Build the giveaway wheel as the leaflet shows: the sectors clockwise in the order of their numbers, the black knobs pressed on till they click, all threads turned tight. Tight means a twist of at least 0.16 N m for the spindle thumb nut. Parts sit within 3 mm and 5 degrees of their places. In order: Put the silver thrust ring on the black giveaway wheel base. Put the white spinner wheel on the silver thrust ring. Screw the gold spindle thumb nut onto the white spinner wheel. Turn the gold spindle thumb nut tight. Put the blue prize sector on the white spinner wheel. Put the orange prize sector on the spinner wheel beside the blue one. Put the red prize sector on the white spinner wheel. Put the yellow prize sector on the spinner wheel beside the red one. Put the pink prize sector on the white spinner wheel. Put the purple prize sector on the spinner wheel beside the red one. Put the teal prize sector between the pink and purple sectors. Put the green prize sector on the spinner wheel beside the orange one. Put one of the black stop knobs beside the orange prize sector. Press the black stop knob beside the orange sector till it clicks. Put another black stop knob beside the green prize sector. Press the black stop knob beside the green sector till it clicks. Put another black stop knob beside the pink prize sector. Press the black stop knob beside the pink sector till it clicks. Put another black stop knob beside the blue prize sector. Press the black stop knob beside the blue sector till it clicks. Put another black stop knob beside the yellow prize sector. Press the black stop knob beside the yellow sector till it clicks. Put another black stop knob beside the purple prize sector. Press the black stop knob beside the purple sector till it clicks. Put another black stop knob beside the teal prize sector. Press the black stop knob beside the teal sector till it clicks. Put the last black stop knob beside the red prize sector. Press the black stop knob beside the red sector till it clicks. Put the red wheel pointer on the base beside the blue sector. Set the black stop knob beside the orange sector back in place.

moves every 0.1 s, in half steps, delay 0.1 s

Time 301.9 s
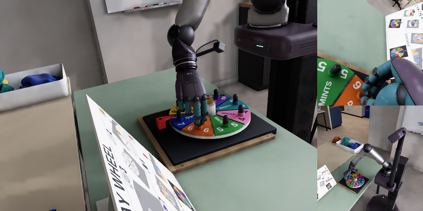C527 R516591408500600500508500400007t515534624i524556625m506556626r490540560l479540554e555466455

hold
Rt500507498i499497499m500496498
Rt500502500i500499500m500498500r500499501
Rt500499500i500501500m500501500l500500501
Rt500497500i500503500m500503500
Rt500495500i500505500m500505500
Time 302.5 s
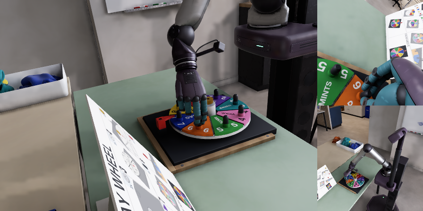C527 R516590408500600500508500400010t515532625i524557625m506557626r490540559l479540553e555465455

Rt500492500i500510500m500512499r500500502l501499502
Rt500496500i500508500m500509499l501498503
Rm500505500r500501504l500499505
Rr500500504l500500503
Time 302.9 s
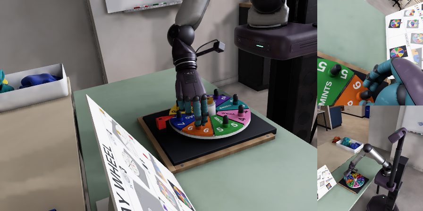C527 R517590408500600500508500400026t515526624i524566625m506568625r490540561l479538555e555465455

Rr500501503l500501503
Rr500500502
Rr500500502
R501492502
R501466502
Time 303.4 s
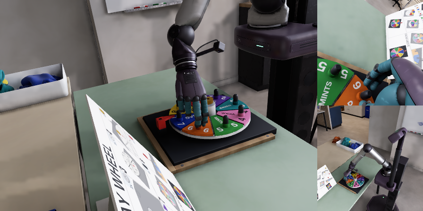C527 R517590408500600500508500400026t515526624i524567625m506568626r490540565l479539559e556465455

R501432502
R500396508498504499500e555446534
R498378522500510500500t500494500i500506500m501505500e568436546
R495386548500524500500t500483500i500517500m501516500e569436557
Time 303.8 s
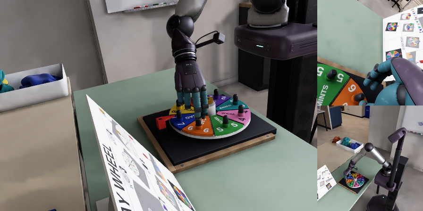C527 R516580408500600500507500400026t515526624i524567625m506568626r490540566l479539559e563458460

R492406571501536498500
R489432588501546498500m500510499
R487450596501550498500
R487462598500552500500
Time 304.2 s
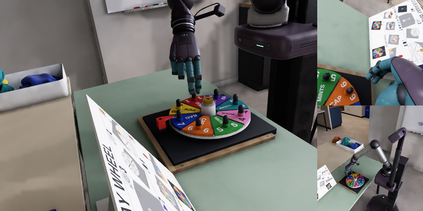C527 R515565419500600500487500401059t515510624i524584625m507584625r490540566l479539559e572449471

R487466598500552500500
R487470598500552500500
R487474596500550500500
R490490587500544500500
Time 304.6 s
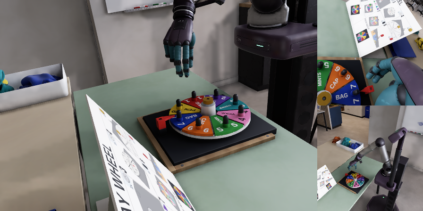C527 R512559434500600499459500409060t515509624i524584625m507584625r490540566l479539559e579444481

R492506573502536501500
R495512546502524501500
R497508524
hold
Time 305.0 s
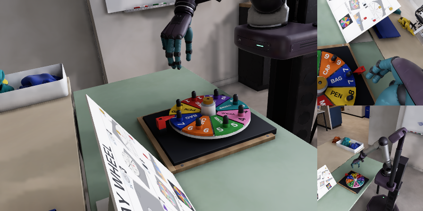C527 R511560445500600500442500418060t515509624i524584625m507584625r490540566l479539559e581443484

R501500504
hold
hold
hold
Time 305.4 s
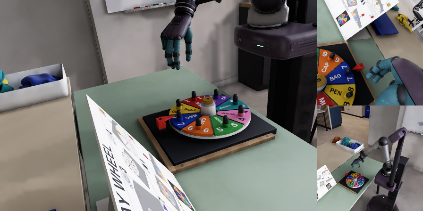C527 R511560445500600500441500419060t515509624i524584625m507584625r490540566l479539559e581443484

hold
hold
hold
hold
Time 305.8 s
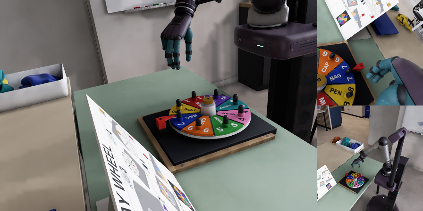C527 R511560445500600500441500419060t515509624i524584625m507584625r490540566l479539559e581443484

done
